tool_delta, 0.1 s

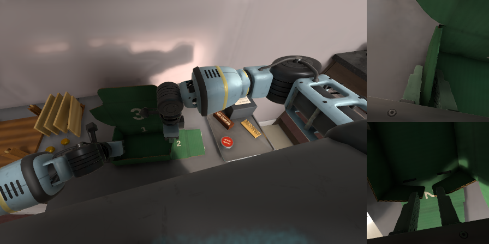R -48 480 261, -5 100 -1, -11 0 99, 27. L -276 522 248, -8 80 60, 99 1 12, 18. Base. Head -14 56. Camera 1354, 0 82 57, 100 0 0

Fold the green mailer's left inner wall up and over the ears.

R494498479500500507506 L496495507502501499501 B500500500
